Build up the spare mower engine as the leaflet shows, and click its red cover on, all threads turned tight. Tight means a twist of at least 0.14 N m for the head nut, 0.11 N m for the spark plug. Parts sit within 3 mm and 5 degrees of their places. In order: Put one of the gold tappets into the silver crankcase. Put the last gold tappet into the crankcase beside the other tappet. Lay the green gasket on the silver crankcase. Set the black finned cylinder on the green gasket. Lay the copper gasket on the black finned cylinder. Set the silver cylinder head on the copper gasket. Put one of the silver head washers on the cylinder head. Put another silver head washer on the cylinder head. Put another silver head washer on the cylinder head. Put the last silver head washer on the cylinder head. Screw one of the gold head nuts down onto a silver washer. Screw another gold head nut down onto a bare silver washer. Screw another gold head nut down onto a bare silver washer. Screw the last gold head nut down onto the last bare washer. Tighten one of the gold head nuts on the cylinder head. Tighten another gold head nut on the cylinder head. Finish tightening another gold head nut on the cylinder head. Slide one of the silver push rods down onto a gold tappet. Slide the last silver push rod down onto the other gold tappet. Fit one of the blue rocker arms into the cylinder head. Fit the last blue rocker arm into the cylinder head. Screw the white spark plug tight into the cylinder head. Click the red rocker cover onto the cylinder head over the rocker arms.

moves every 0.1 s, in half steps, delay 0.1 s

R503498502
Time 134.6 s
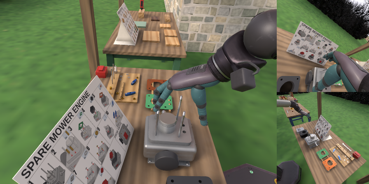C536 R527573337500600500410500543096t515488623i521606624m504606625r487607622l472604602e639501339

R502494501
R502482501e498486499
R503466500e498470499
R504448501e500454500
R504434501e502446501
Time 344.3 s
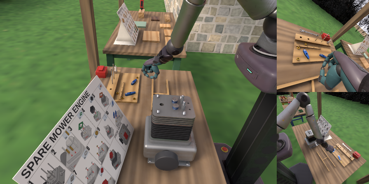C536 R519626463500600500422500563003t518533606i518559608m507545563r490542556l478541551e552496410

R566446375498490499500
R558444372498490499500
R555444370498492499500
R546442369498492499500
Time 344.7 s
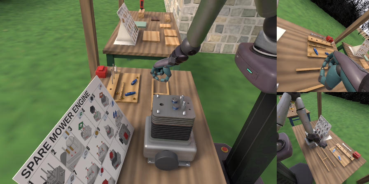C536 R530618443500600500419500558003t518533606i518559608m507545563r490542556l478541551e563486394

R542442368498494499500
R535442366
R529442364500496500500
R526440362
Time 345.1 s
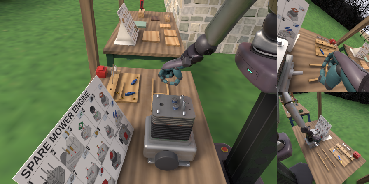C536 R536608422500600500416500555003t518533606i518559608m507545563r490542556l478541551e583478376

R526442362500496500500
R523448370
R520460385
R515482420
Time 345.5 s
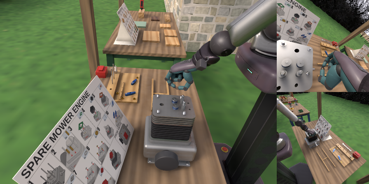C536 R540599400500600500416500554003t518533606i518559608m507545563r490542556l478541551e612478360

R509504455
R504512483498498499500
Rt501505498i501494496r499501500
hold
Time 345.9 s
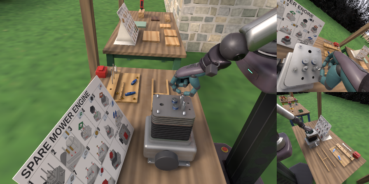C536 R542598390500600500415500553003t518533606i518559608m507545563r490542556l478541551e623483354

hold
hold
hold
R500500503
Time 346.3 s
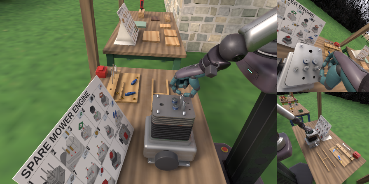C536 R542598389500600500415500553003t518533607i519558606m507545563r489543556l478541551e623482355

R499500504
hold
hold
hold
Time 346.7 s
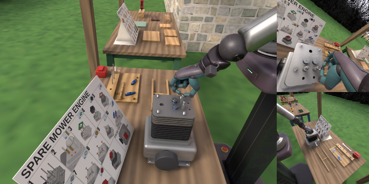C536 R542599390500600500415500553003t518533607i519558606m507545563r489543556l478541551e622482355

hold
hold
Rt500507496i501495498
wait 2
R499500504
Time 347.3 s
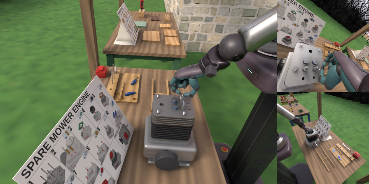C536 R542599390500600500415500553003t518533607i519558607m507545563r489543556l478541551e622482355

hold
R499500504
hold
hold
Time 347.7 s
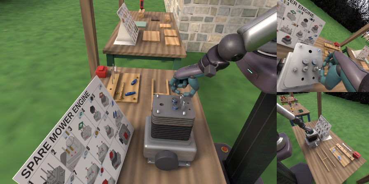C536 R541599390500600500415500553003t518533607i519558607m507545563r489543556l478541551e621482355

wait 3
R502504501
R503508502
R503512502
R502514501
R500514503
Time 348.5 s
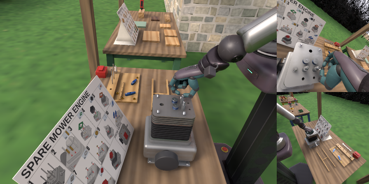C536 R542600390500600500415500553003t518533607i519558607m507545563r489543556l478541551e621482355

R500514503
R500510503
hold
hold
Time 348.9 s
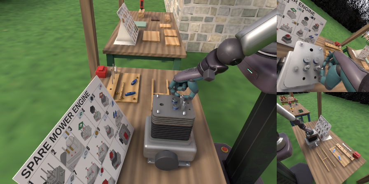C536 R542602390500600500415500553003t518533607i519558607m507545563r489543556l478541551e619483354

hold
Rt500505497i500497499
Rt500502499i500499500
Rt500499500i500501500
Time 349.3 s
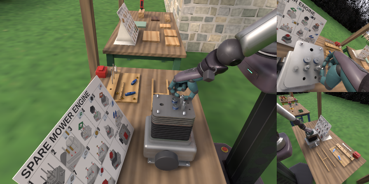C536 R542602390500600500415500553003t518533607i519558607m507545563r489543556l478541551e618484354

Rt500496500i500503500
Rt500495501i500504500
Rt500497500i500504500m500499504r500499502l500499502
Rm500498507r500500504l501498505
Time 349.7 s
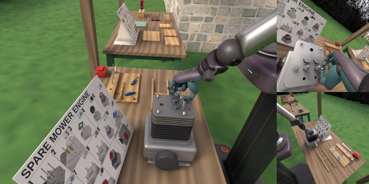C536 R542602390500600500415500553008t518530607i518561607m507545563r489543556l478541551e618484354

Ri499502500m500499509r500499504l500499504
R502498501r501497504
R502490501i499501501m499501504r500498504l500500502
R502480501m499500503r500499505
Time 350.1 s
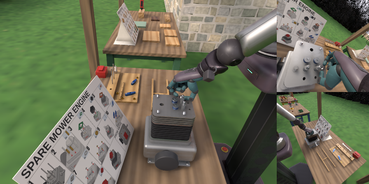C536 R542602390500600500415500553009t518529607i518564607m507543571r490541561l478540555e618484354

R500466503
R502460504m500500501l500500502
R500468503
hold
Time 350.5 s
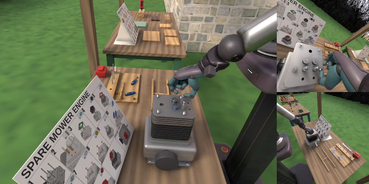C536 R542599390500600500415500553010t518529607i517565608m506543574r490540565l478540557e622482355

R502492501l501500501
hold
hold
Rl500499501
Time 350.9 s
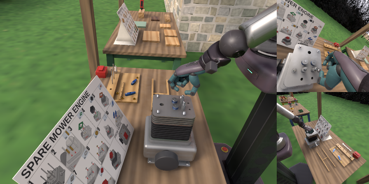C536 R542596390500600500415500553010t518529607i517565608m506543574r490540566l479540559e624481356

R500500510500496500500t499502500i500499500
R497500525500486500500
R495504543500474500500t500501500
R492514560500462500500
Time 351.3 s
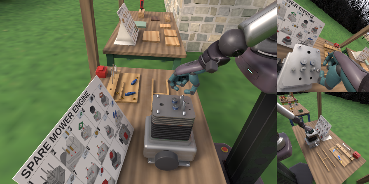C536 R541596392500600500413500549008t517530607i517564608m506543574r490540566l478539560e622479357

R489520571499456502500e370442612
R489526575499452502500e363458619
R488528572499450502500e368478618
R484530572499450502500
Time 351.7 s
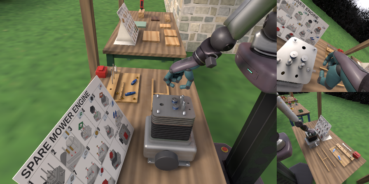C536 R539599403500600501404500527008t518530607i517564608m506543574r490540566l478539560e603470373

R478530573499450502500
R470530577497450500500
R462530578497450500500
R454532580497450500500
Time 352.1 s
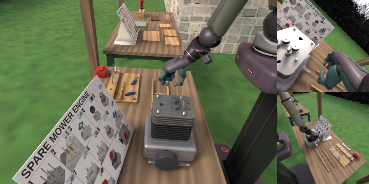C536 R535605414500600501400500500008t518530607i517564608m506543574r490540566l478539560e583470391

R445532581500450500500e417540601
R438532581500450500500e424546594
R428532581500450500500e429552587
R420532583500450500500e432560582
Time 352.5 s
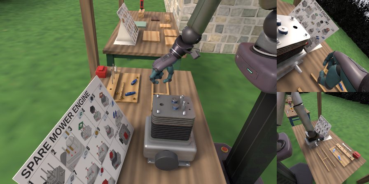C536 R526610426500600500404500472008t518530607i517564608m506543574r490540566l478539560e569476408

R411532584500450500500e435568574
R407532584500450500500e438576567
R408538582500450500500e437588561
R410550579500452500500
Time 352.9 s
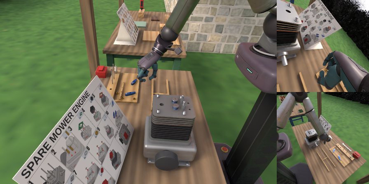C536 R511615440500600500415500447008t518530607i517564608m506543574r490540566l478539560e559486421

R423574568500460500500
R444600549500470500500
R468618529
R486624512
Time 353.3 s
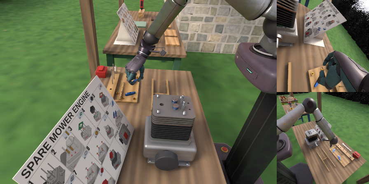C536 R499628450501600500429500430008t518530607i517564608m506543574r490540566l478539560e549503430

R497612505
R502590501
R502560501
hold
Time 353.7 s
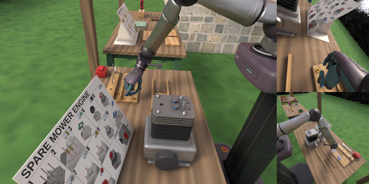C536 R498645451500600500430500428008t518530607i517564608m506543574r490540566l478539560e544519435

R500512500
hold
hold
hold
hold
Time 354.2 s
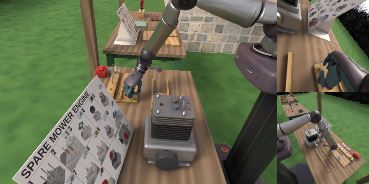C536 R497648451500600500430500429008t518530607i517564608m506543574r490540566l478539560e543522436

hold
R503498500
R504498498
hold
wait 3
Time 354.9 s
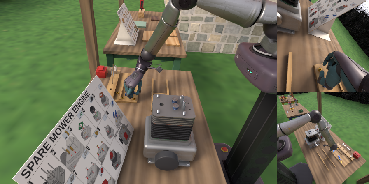C536 R498648451500600500430500429008t518530607i517564608m506543574r490540566l478539560e543522435

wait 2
R502512501500498500500
R502524501500496500500
R502530501
R503524500
hold
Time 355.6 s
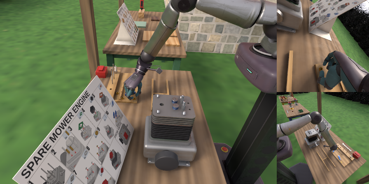C536 R498651451500600500431500428008t518530607i517564608m506543574r490540566l478539560e542525436

R503506500
hold
hold
hold
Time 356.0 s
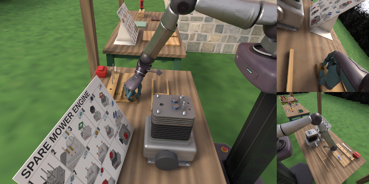C536 R498653451500600500431500427008t518530607i517564608m506543574r490540566l478539560e542526436

Rt500504500i501494500
hold
Ri501494500
Rt500502500i501494500
Rt500502500i501494500
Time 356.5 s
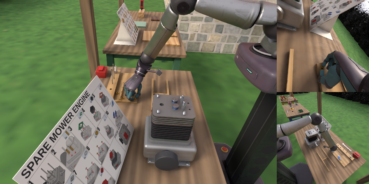C536 R498653451500600500431500427002t518533607i518559608m506543574r490540566l478539560e542526436

Rt500499498i500498498
Rt500502497i500497496m500500498r500500498l501501498
Ri500498497m500500497r500500497
Rt501506498i501495498m500500497l501500497
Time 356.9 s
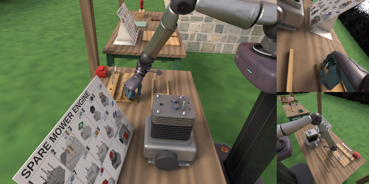C536 R498652451500600500431500427002t518532606i519557608m506543574r490540566l478539559e542526436

R502494501i501494498m500500497r500500497l500500498
R500488500t500506498i501493497m500500497r500500497l500500498
R502482501i501492496m500500497l501501498
R503474500t500507496m500500497r500500497l501501498
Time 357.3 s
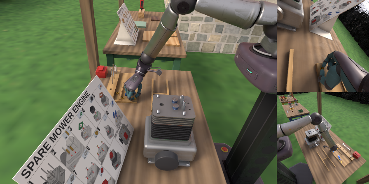C536 R498652451500600500431500427002t518533607i518557608m506544569r490540562l479539556e542526436

R503468500
R501464498m500500497r500501497l500500498
R500470500
Rt501507496m500500497r500501498l500500498
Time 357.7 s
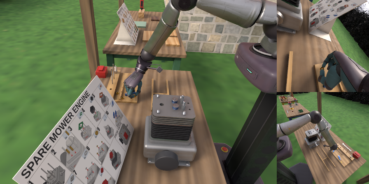C536 R498647451500600500431500427002t518533607i518557608m506544566r490540559l479540554e543522435

hold
hold
Rm500502499r500501499l500501499
hold
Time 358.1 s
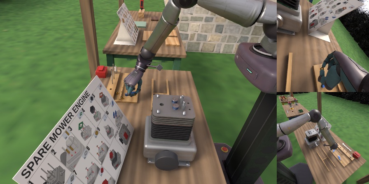C536 R498645451500600500431500427002t518533607i518557608m506544563r490541557l479540552e543520435

R504484498500498500500
R503456495r499501499
R507422483500494500500
R513394468500490500500
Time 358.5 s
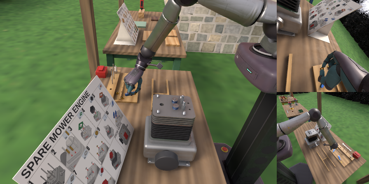C536 R498642450500600500432500427002t518533607i518557608m506545563r490542556l478541551e544519434

R521382446500482500500
R529382427500476500500
R536392410500470500500
R540402398500466500500
